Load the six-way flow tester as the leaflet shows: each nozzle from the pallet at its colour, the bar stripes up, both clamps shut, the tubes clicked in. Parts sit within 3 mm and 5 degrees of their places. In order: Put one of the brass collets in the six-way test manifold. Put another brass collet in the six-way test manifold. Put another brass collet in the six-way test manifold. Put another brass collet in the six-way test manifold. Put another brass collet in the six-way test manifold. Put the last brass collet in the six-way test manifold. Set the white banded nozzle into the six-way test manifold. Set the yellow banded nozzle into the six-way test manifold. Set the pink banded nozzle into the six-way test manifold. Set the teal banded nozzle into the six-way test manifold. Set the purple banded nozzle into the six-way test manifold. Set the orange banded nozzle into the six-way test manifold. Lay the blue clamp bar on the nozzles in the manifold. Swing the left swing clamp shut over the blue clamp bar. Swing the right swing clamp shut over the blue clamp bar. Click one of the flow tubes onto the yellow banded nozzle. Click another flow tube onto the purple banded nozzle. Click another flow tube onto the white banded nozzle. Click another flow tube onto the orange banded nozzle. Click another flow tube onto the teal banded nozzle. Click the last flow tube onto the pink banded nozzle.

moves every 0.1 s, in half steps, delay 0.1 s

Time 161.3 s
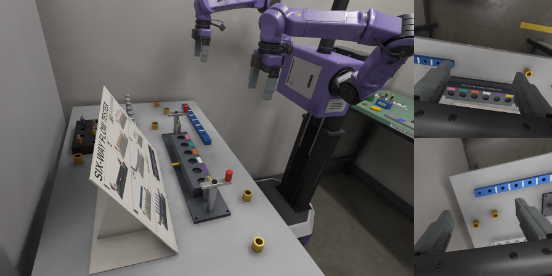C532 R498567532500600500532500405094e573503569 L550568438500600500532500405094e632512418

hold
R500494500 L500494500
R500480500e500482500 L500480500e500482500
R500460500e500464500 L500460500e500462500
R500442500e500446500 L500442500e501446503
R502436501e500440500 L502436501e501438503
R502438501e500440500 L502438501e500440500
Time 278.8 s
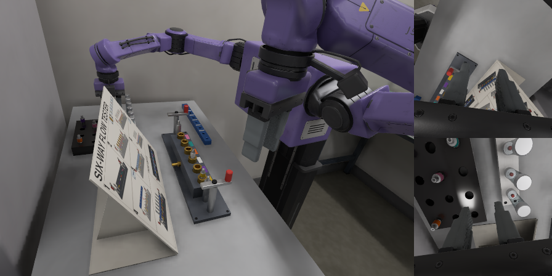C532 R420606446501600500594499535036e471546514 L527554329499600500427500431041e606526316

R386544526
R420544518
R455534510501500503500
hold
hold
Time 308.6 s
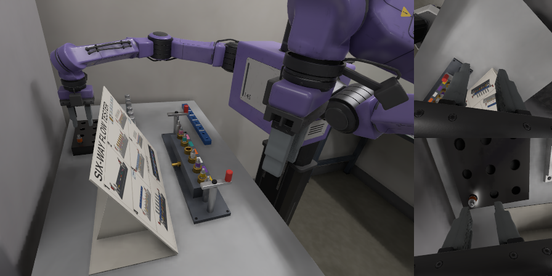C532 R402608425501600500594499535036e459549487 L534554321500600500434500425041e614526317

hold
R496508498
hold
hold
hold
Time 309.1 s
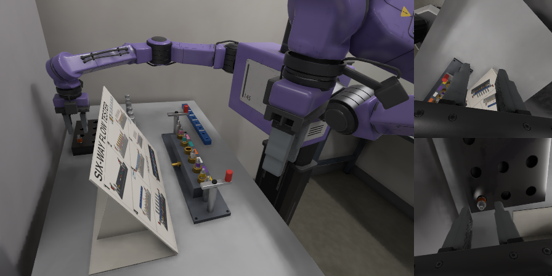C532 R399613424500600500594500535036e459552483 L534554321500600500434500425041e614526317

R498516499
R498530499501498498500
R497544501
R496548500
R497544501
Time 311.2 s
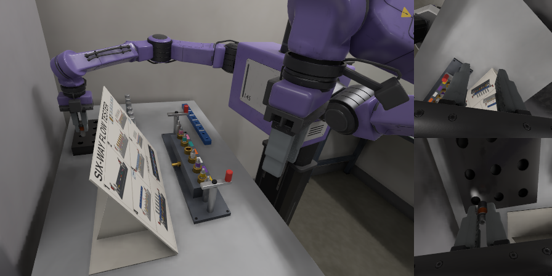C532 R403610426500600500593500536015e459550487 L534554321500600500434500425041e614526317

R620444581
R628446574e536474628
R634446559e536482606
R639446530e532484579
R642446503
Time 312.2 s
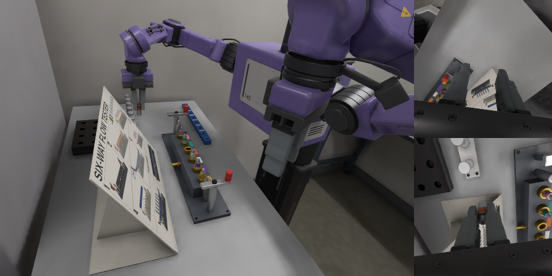C532 R452591434500600500593500536015e466539518 L534554321500600500434500425041e614526317

R642540446
R642544446
R640548446e479494422
R640548446e479496409
R634548449e482498403
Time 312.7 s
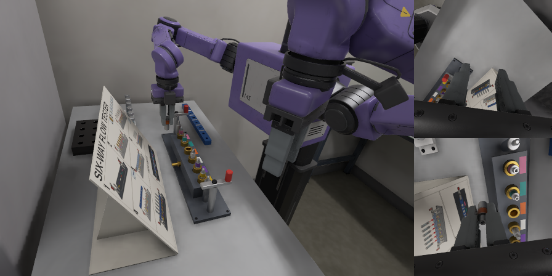C532 R478599424500600501593500536015e463537508 L534554321500600500434500425041e614526317

R609548459e486506412
R577548472
R546536485
hold
hold
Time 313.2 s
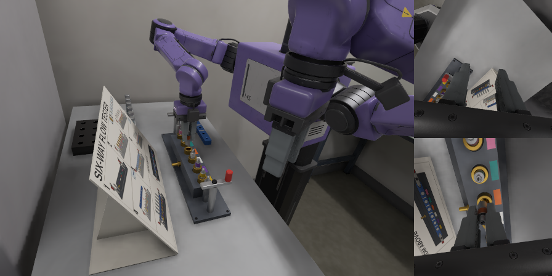C532 R495607417500600501593500536015e460538493 L534554321500600500434500425041e614526317

hold
hold
hold
R499510497
R497518496
R497528496
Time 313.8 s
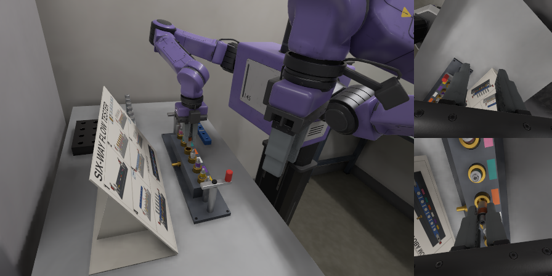C532 R495608417501600500593499536015e460538492 L534554321500600500434500425041e614526317

R498532499
R500534500
R500534500
R500524500
hold
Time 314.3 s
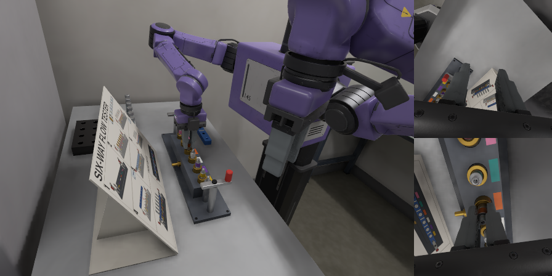C532 R495614417501600500593499536015e460541491 L534554321500600500434500425041e614526317

R500506500
hold
hold
hold
R500500500500500500513
hold
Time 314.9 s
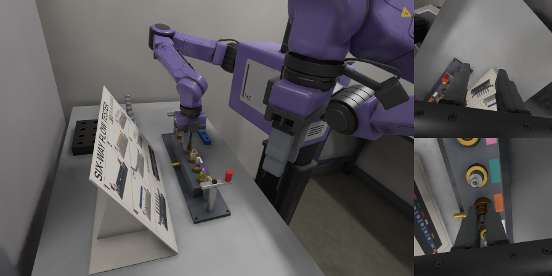C532 R495615417501600500593499536015e459542491 L534554321500600500434500425041e614526317

hold
hold
R500494500
R500482500
R500466500e503484508
R500446500e505476507
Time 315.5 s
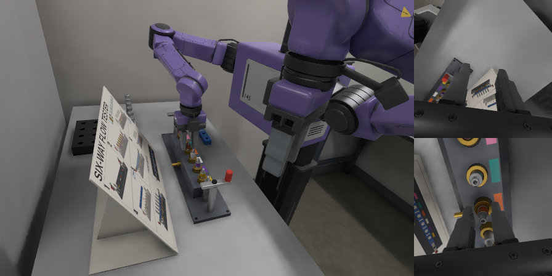C532 R495614417501600500593499536028e460541491 L534554321500600500434500425041e614526317

R502440501e506470510
R500444500e506472505
R502460501
R500476500
hold
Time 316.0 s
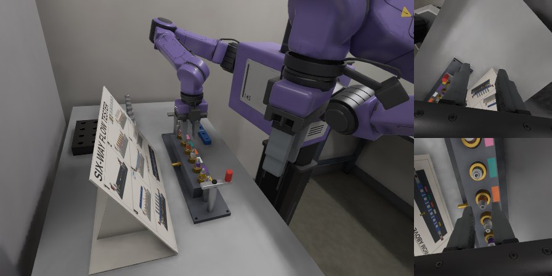C532 R495605417500600500593500536028e461537492 L534554321499600500434500425041e614526317

hold
hold
hold
B500500495
B500500481
R499500502 B500500462
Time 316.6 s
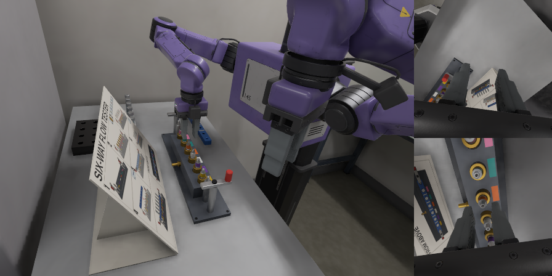C532 R495604418500600500594499534028e462536494 L532554322499600500433500426041e611526316

L496500503 B500500448
R498500505500502500500 B500500445
B500500454
B500500472
B496500490
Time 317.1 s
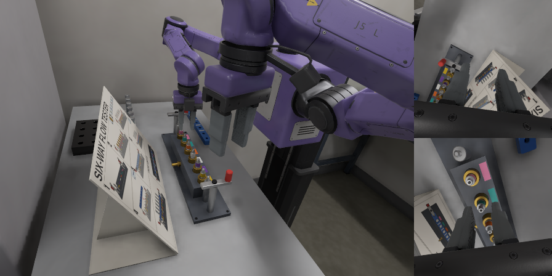C532 R491604432501600500598499519028e470536510 L513554331500600500422500437041e593526313

R504498495 L506500495 B484500500
R503498497 B468500500
R508496500499498502500 B453500496
B445501494
B442501494
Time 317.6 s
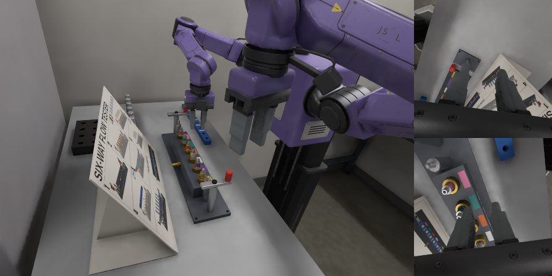C532 R504604436501600501598499519028e481536515 L526554335500600501422500437041e602526316

B446501495
B457501497
B472501499
B488501502
B498501514
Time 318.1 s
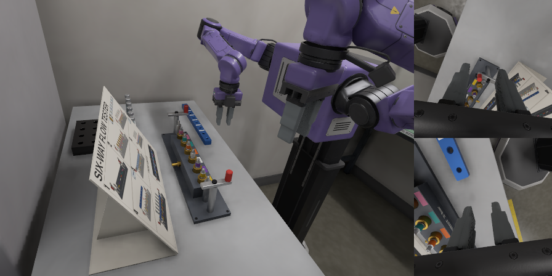C532 R526603445500600500598500518028e504536525 L547553344499600500421499438041e622526324

B502501530
L497502495 B501501539
B500501532
L509498499
R500500504 L500498504
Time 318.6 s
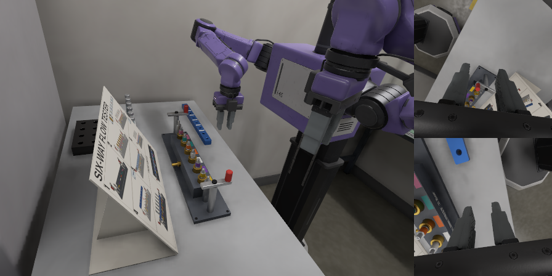C532 R526604437500600500596500527028e499536516 L556554338499600500427500431041e634526326

hold
hold
hold
hold
hold
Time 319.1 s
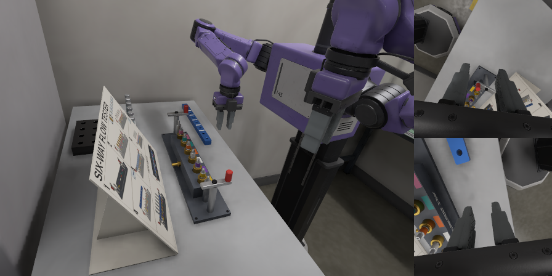C532 R526604437500600500596500527028e499536515 L555554338500600500427500431041e634526326

hold
hold
R490506520500500500534 B500500500
R482512540500498500500
R464524574500496500500
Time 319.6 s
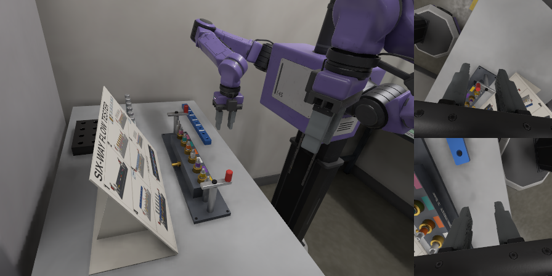C532 R525604438500600500596500527051e499536516 L555554338500600500427500431041e634526326

R451532601e530542621
R439540622500496500500e547550643
R437542632500494500500e565558652
R436544636e581556648
R438544637502494501500e594552638
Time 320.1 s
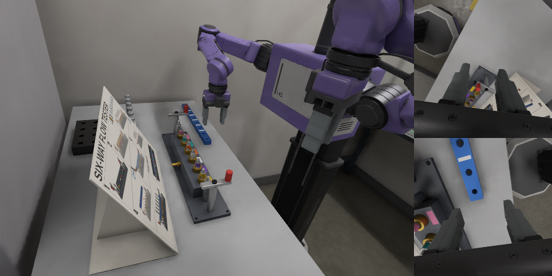C532 R516611458500600499595500530062e505543537 L555554339500600500427500431041e634526326

R436544636502494501500e605548627
R435544638502494501500
R433544637502494501500
R437544632502494501500
R450546605
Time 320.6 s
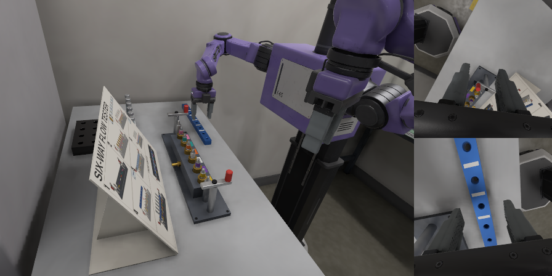C532 R502619485500600499594500534062e528553565 L555554339500600500427500431041e634526326

R466546575
R479534543
R489520522
hold
hold
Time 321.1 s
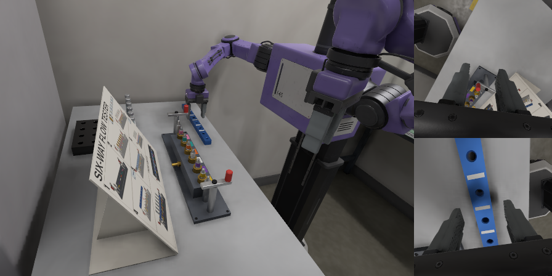C532 R498625495500600500594500535062e535555569 L555554338500600500427500431041e634526326

hold
hold
R501512498
R501524498
R501532498
R501532498
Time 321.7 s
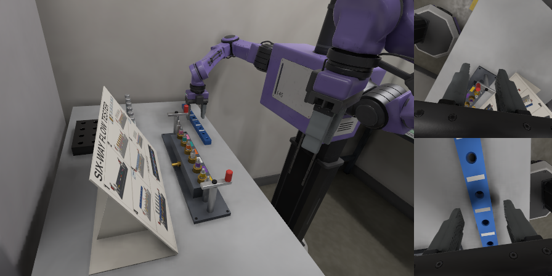C532 R498627495500600500594500535062e535555568 L556554338500600500427500431041e634526326

R500528500
R500524500
R500516500
hold
hold
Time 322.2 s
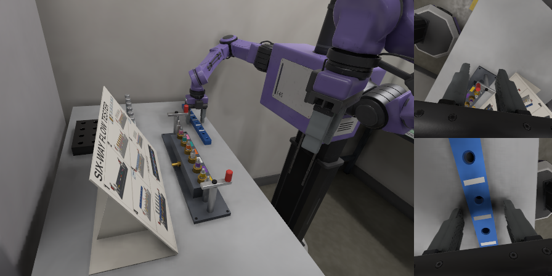C532 R498632495500600500594500535062e533555568 L556554339500600500427500431041e634526326

R500500500500498500460
R500500500500498500460
R500500500500500500460
hold
hold
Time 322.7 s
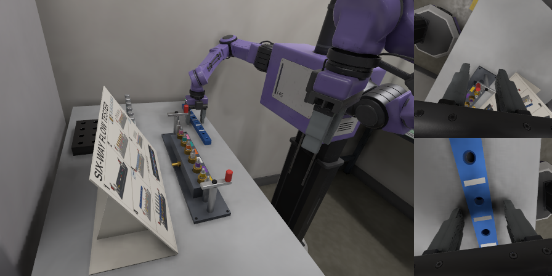C532 R498632495500600500594500535062e533555568 L556554338500600500427500431041e634526326

R500500500500500500460
R500500500500500500471
hold
R500496500
R500478500
R500454496
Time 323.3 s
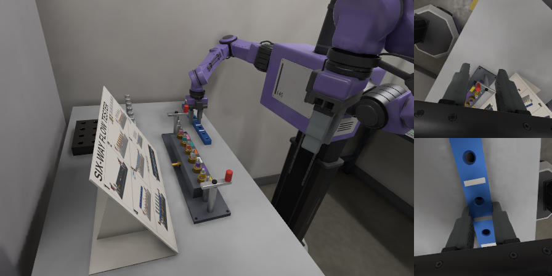C532 R498633495500600500594500535030e533555568 L555554338500600500427500431041e634526326

R501420477
R501394453
R502376430
R501370416
R499368409
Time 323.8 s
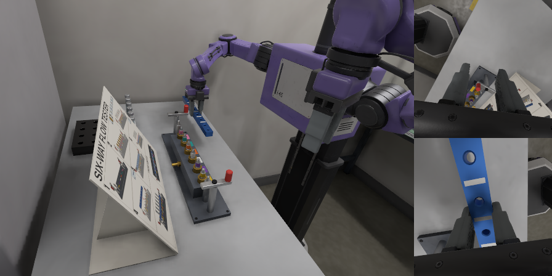C532 R498617488500600500594500535030e531554566 L556554339500600500427500431041e634526326

R501372406
R503378400e422446426
R502392391e421440411
R504420377
R501452361
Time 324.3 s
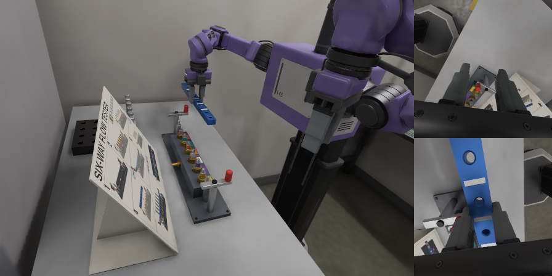C532 R498595470500600501594500535030e516544554 L555554339500600500427500431041e634526326

R503476351
R503490344e435464354
R504494343e447474352
R504496343
R504496343
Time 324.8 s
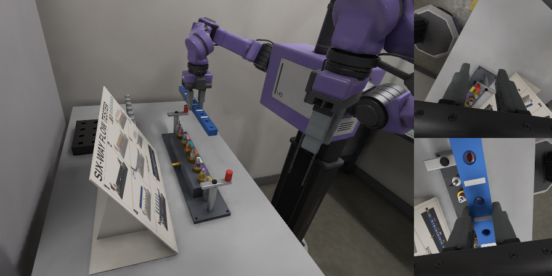C532 R498591443500600501594499535030e502535529 L555554338500600500427500431041e634526326

R503502344e481492351
R503524357
R502550376
R501566415
R500568451
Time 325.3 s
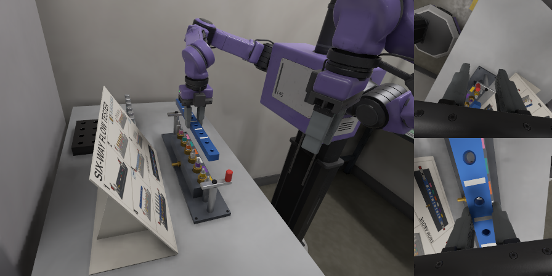C532 R498595416501600501594499535030e498534501 L555554338500600500427500431041e634526326

R500548478
hold
hold
hold
hold
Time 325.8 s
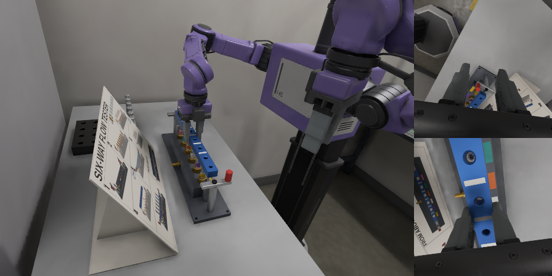C532 R498603411500600500594500535030e498538495 L555554339500600500427500431041e634526326

hold
R497506501e498512499
R495516502
R496526500
R497530501
